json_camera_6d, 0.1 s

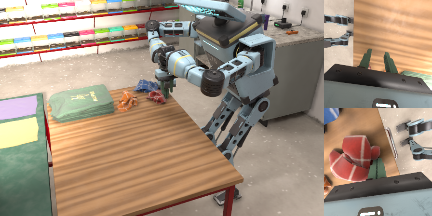R 28 -73 1908, 1 87 50, 99 -9 14, 2. L 26 -92 1592, 2 86 50, -93 20 -30, 36. Base. Camera 1693, -2 -86 -50
{"right": {"position": [0.028, -0.073, 1.908], "rotation": [-0.162, -0.490, 0.857, 0.987, -0.087, 0.137], "gripper": 0.002}, "left": {"position": [0.026, -0.092, 1.592], "rotation": [0.358, 0.465, -0.810, -0.934, 0.196, -0.300], "gripper": 0.036}, "base": [0.000, 0.000, 0.000]}

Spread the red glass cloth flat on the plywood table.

{"right": {"position": [0.026, -0.069, 1.910], "rotation": [-0.162, -0.490, 0.857, 0.987, -0.086, 0.137], "gripper": 0.000}, "left": {"position": [0.026, -0.091, 1.592], "rotation": [0.358, 0.465, -0.810, -0.934, 0.196, -0.300], "gripper": 0.036}, "base": [0.000, 0.000, 0.000]}
